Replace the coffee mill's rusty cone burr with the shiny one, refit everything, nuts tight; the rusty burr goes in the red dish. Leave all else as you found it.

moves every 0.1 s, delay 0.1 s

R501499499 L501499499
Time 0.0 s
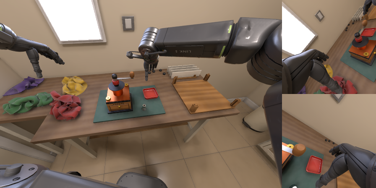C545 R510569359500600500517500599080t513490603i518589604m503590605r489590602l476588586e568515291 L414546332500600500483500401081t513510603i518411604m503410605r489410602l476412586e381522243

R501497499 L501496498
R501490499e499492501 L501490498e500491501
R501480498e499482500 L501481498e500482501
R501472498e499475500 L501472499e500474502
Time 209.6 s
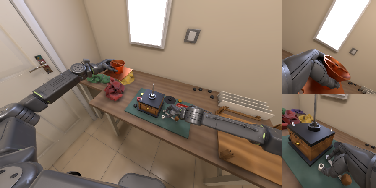C545 R541627334457590507517500599016t513520604i512559606m505536562r491534556l482533550e617573265 L464570382597523498495515401061t512499605i517419607m504432607r490430602l476418589e393572290

R498505500 Ll499498499
R496511500
R493517500
R493519500 Ll500498499
R493516500
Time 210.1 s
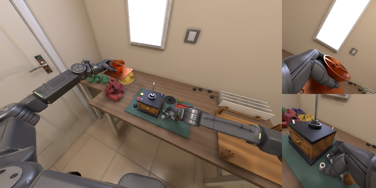C545 R540631335457590507516500599016t513520604i512559606m505536562r491534556l482533550e615576266 L464570382597523498495515401061t512499605i517419607m504432607r490430602l476416588e393572290

R495511499
R497506499
Li500502500m500511497l499501501
hold
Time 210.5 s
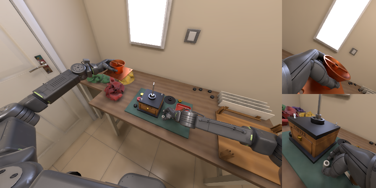C545 R538635335457590507517500599016t513520604i512559606m505536562r491534556l482533550e614578267 L464570382597523498495515401061t512499605i517419607m504432607r490430602l476415587e393572290

R501499499t500503500i500496500
Rt500505500i500493500 Lm501512497l501501501
Rt500505500
Rt500504500i501493500
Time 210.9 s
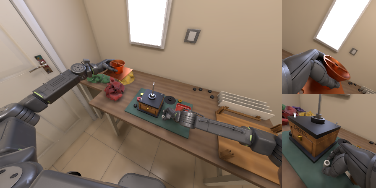C545 R538636335457590507517500599010t513523604i512555606m505536562r491534556l482533550e614578267 L464570382597523498495515401061t512499605i517420606m503432606r490430602l476417588e393572290

Rt500504500
Rt500504500 Ll500499499
Rt500504499i501494498
Rt501509497i502489496m500500498r500500498l500500499 Li501502501l500495497
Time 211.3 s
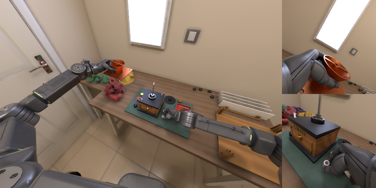C545 R538635335457590507517500599006t513525605i513552606m505536562r491534556l482533550e614578267 L464570382597523498495515401061t512499605i517420606m503432606r490430602l477417588e393572290

Rt501512496i502486495m500500497l500500498 Ll500494497
Rt501514495r500500497l501500498
Rt501515495i502486495m500500497l501500498
Rt501514496r500500498l501500498 Li500502500m500511497l499503502
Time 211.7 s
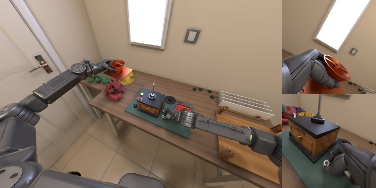C545 R538635335457590507517500599005t513526604i513550606m505537559r491534553l482533548e614578267 L464570382597523498495515401061t512499605i517418606m504432606r490430602l477411585e393572290

Rm500500497r500500498l500500498
hold
Rm500500497r500500498l500500498
Li501503500m501513497r500501500l500501500
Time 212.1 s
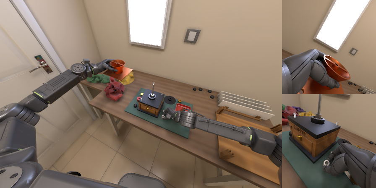C545 R538635335457590507517500599005t513526604i514550606m505537555r492534550l482533545e614578267 L464570382597523498495515401061t512499605i517419606m503432606r490430602l476414587e393572290

Rt502514496m500500498r500501498l500501498
R500495499 Li501503501l500498499
R500489499 Ll500496497
R501481499m500501499r500501498l500501499
R501474498e504485502 Ll500501501
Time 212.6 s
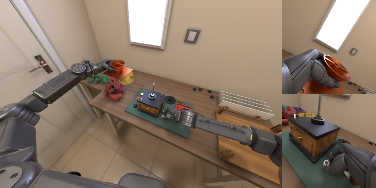C545 R538633335457590507517500599005t513526604i514550606m505537554r492535549l482534544e614577267 L464570382597523498495515401061t512499605i517419606m503432606r490431602l476412586e393572290

R500466499e505480503 Ll500502501
R500458499
R500449499 Ll500499499
R500441499 Lt502483500l499497498
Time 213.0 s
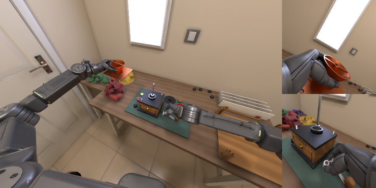C545 R538622335457590508517500599005t513526604i514550606m505538553r492535547l482535543e616570267 L464571382597523498495515401061t512499605i517419606m503432606r490431602l477414587e393572290

R499436499e504467504
R499433500
R498433502
R496436505
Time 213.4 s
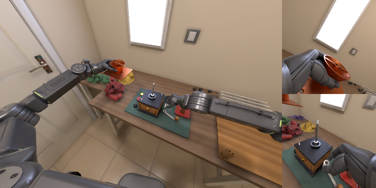C545 R538600336457590508517499599005t513526604i514550606m505538553r492535547l482535543e617559269 L464570382597523498495515401061t512499605i517419606m503432606r490431602l476411585e393572290

R491445513
R486456521
R482470529e478484527
R479481534e474488529
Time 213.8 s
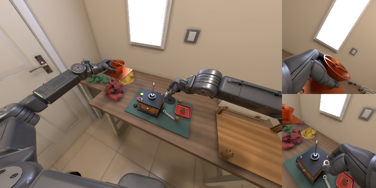C545 R534582341458590507517500599005t513526604i514550606m505538553r492535547l482535543e613551275 L464570382597523499495515401061t512499605i517419606m503432606r490431602l476411585e393572290

R480489534
R481494531
R485496526t503514495r500501500
R488497520 Lt501483500i500503500l500501501
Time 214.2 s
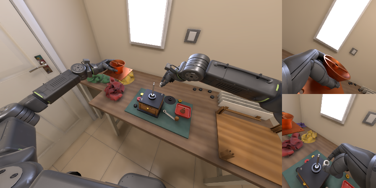C545 R527578352457590507516500599005t513526604i514550606m505538553r492535547l482535543e604549284 L464570382597523498495515401061t512499605i517419606m503432606r490431602l476411585e393572290

R492497515
R494498511 Lt501484500l500499499
Ll500499500
R499499502
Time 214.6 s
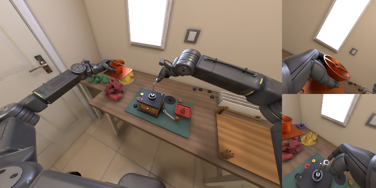C545 R524577358457590507516500599005t515526604i514550606m505538553r492536547l482535543e600549287 L464570382597523498495515401060t512499605i517420606m503432606r490431602l476412585e393572290

hold
Rt500513496
hold
hold
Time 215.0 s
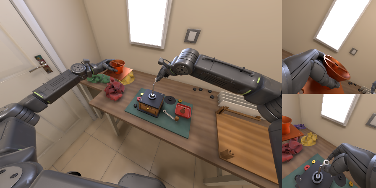C545 R524577359457590507517500599005t515526604i514550606m505538553r492536547l482535543e600549287 L464570382597523498495515401060t512499605i517420606m503432606r490431602l476411585e393572290

R499500499
R497500499
R496501500
R495501500
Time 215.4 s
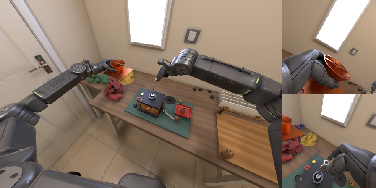C545 R523577359457590507517500599005t514526604i514550606m505538553r492536547l482535543e599549288 L464570382597523498495515401060t512499605i517420606m503432606r490431602l476411585e393572290

R495502500
R495502500
R496503500
R498504500
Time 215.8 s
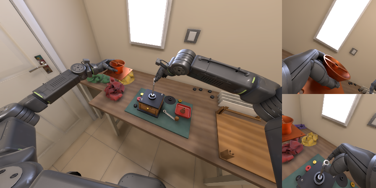C545 R521578359457590507517500599005t514526604i514550606m505538553r492536547l482535543e598549289 L464570382597523498495515401060t512499605i517420606m503432606r490431602l476411585e393572290

R500505499
R501505498
R501505498
R501505498
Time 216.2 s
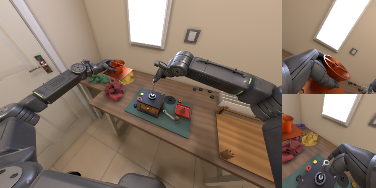C545 R520580359457590507517500599005t514526604i514550606m505538553r492536547l482535543e597550289 L464570382597523498495515401060t512499605i517420606m503432606r490431602l476411585e393572290

R500506499
R501506499
R501506499
R501506498
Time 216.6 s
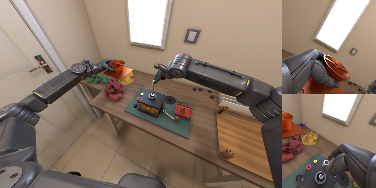C545 R520582360457590507517500599005t514526604i514550606m505538553r492536547l482535543e597552289 L464570382597523498495515401060t512499605i517420606m503432606r490431602l476411585e393572290

R501506498
R501505498
hold
hold
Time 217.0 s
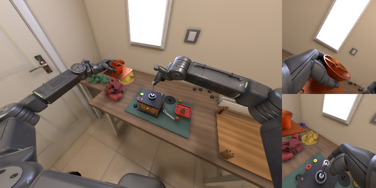C545 R520585359457590507517500599005t514526604i514550606m505538553r492536547l482535543e598553289 L464570382597523498495515401060t512499605i517420606m503432606r490431602l476411585e393572290

hold
R501501499
R501505499
R500511498e500503500
R500519498
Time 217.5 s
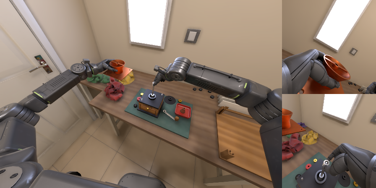C545 R520586360457590507517500599005t514526604i514550606m505538553r492536547l482535543e598554289 L464570382597523498495515401060t512499605i517420606m503432606r490431602l476411585e393572290

R500526498
R501532499
R501534499
R501531499
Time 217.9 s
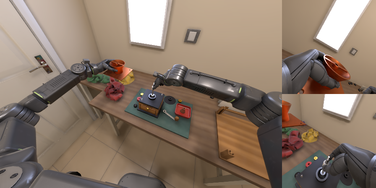C545 R520595360457590507517500599005t514526604i514550606m505538553r492536547l482535543e598559289 L464571382597523498495515401060t512499605i517420606m503432606r490431602l476411585e393572290

R501525498
R501518498
R501512498t499510497i501489496
Rt500503499i500496499
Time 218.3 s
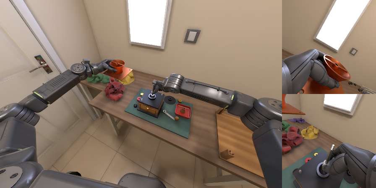C545 R520604359457590507517500599005t514526604i514550606m505538553r492536547l482535543e597563288 L464571382597523498495515401060t512499605i517420606m503432606r490431602l476411585e393572290

Rt500499500i500501500
Rt501499500
R501498498t500499500i500502500
R506489497t500498500i500502500e502491500
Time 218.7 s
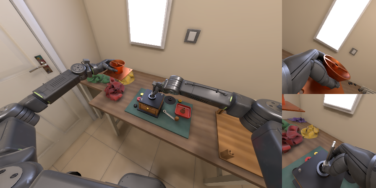C545 R520605360457590507517500599008t514524604i514552606m505538553r492536547l482535543e597563288 L464571382597523498495515401060t512499605i517420606m503432606r490431602l476411585e393572290

R512479495t500498500i500502500
R522474489500499501500t500493500i500509500m500499502r500499502l500499502
R531474481500498502500t499493500i499510500m500500504r500499503l500498505 L503498497
R541477472500497503500t499495500m500500505r500497504l500499503 L512498493
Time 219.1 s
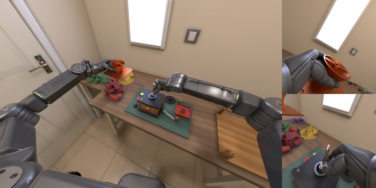C545 R525599357457590507516500599015t514520604i513557606m505537554r492535548l482534544e603559284 L464571381597523498495515401060t512499605i517420606m503432606r490431602l476411585e393572290

R548480466500496504500i499503499m500500505r500499505 L524498489500500499500
R550483463500496504500m500500505l501500501e543491451 L537498484499501499500
R549485463500496504500m500499504r500501503 L546497481
R544486467500496504500r500500502 L552497478499501499500
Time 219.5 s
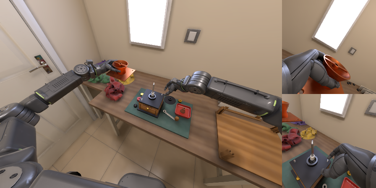C545 R540592347453588506512500599021t513516604i512562605m505537561r492534554l482533547e618556269 L473570378598522498495514401060t512499605i517420606m503432606r490431602l476411585e393571291

R539487470500496504500l500500501 L556497476
R533489475500497503500l500500501 L558497475499501498500
R527491479500498502500l500500501 L559497475499501498500
R521493483500498502500l500500501 L559497474499501498500e521448527
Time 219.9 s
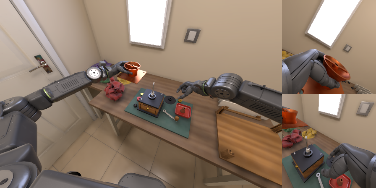C545 R553587337449586505508500600021t513516604i512563605m505536562r492534555l482533548e625555254 L492569371598520497494513401060t512499605i517420606m503432606r490431602l476411585e396563297

R516495487l500500501e505498485 L557498475e528448528
R510496492l500500501e504497490 L553501477498500500500
Rl500500501 L546506480
R501499498 L532517486499500500500
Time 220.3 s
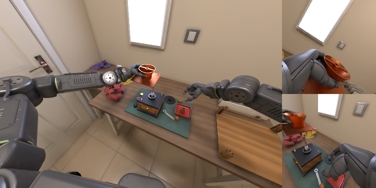C545 R558586334448585504507500600021t513516604i512563605m505536562r492534555l482533549e627554249 L512569363598518496494512401060t512499605i517420606m503432606r490431602l476411585e406549306

L517528491
L505533496
L500531498
L499524499
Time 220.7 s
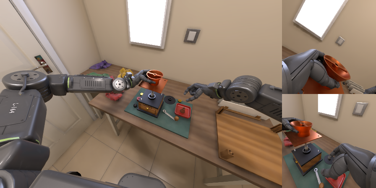C545 R559586334448585504507500600021t513516604i512563605m505536562r492534555l482533550e627554249 L518579360598518496494511401060t512499605i517420606m503432606r490431602l476411585e410555309

L499517498
L500509498
hold
hold
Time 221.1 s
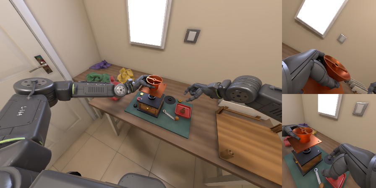C545 R559586333448585504507500600021t513516604i512563605m505536562r492534555l482533550e627554249 L518585360598518496493511401060t512499605i517420606m503432606r490431602l476411585e410558309

hold
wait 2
R499499499 L498498499
R498499499
hold
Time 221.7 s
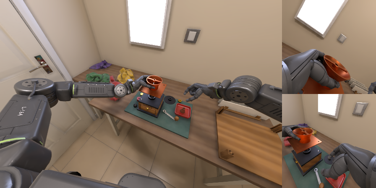C545 R558586334448585504507500600021t513516604i512563605m505536562r492534555l482533550e627554249 L518585360598518496494511401060t512499605i517420606m503432606r490431602l476411585e410558309

L499499499
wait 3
L499500499500499499500
L499502499500499498500
L499504499500499497500
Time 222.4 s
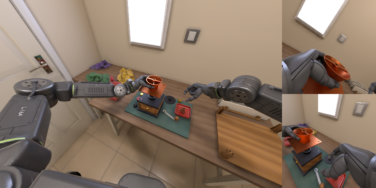C545 R558586334448585504507500600021t513516604i512563605m505536562r492534555l482533550e627554249 L518585361598518496494511401060t512499605i517420606m503432606r490431602l476411585e410559308

L500505499
L500506499
L500505499
L499505498
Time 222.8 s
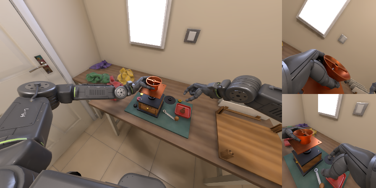C545 R558586334448585504507500600021t513516604i512563605m505536562r492534555l482533550e627554249 L518587361599515497495511401060t512499605i517420606m503432606r490431602l476411585e410562308

L499506498
L499506498
L500506499
L500506499
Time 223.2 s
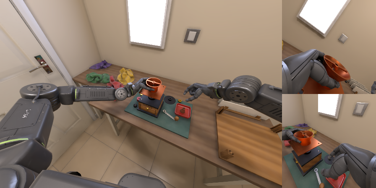C545 R558586334448585504507500600021t513516604i512563605m505536562r492534555l482533550e627554249 L518590360599515497495511401060t512499605i517420606m503432606r490431602l476411585e410564308

L499506499
L499506499
L499506498
L500506498
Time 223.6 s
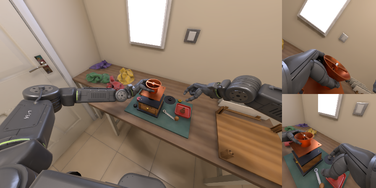C545 R558586334448585504507500600021t513516604i512563605m505536562r492534555l482533550e627554249 L518592361599516497495511401060t512499605i517420606m503432606r490431602l476411585e410566308

L500505499
L500505499
L499506499
L499507498
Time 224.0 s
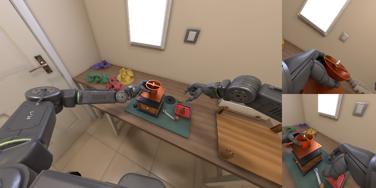C545 R558586334448585504507500600021t513516604i512563605m505536562r492534555l482533550e627554249 L518594361599515497495511401060t512499605i517420606m503432606r490431602l476411585e411568308

L499506498
L500506499
L500506499
L500506499
